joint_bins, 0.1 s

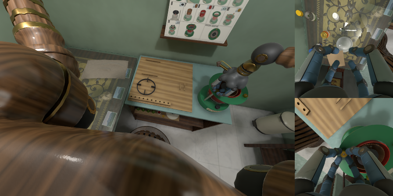R joints 60 111 -109 124 99 -63 133, 557 -288 999, 0 1 -100, 26 -97 -1, 23, tips 0 -21 179, 21 0 178, 0 21 179, -22 0 179. L joints 42 110 79 116 -112 -91 -2, -9 732 1211, 0 1 -100, 93 -37 0, 50, tips 0 35 179, 35 0 178, 0 -34 179, -35 0 179. Torso joints 334. Base. Camera 90 24 1557, 39 16 -91, 37 -93 0

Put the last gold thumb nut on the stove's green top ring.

129 126 129 128 127 126 91 41 128 127 128 129 128 128 128 129 128 127 128 128 128 128 128 128 128 128 128 65 128 128 128 128 128 128 128 128 128 128 128 128 128 128 128 128
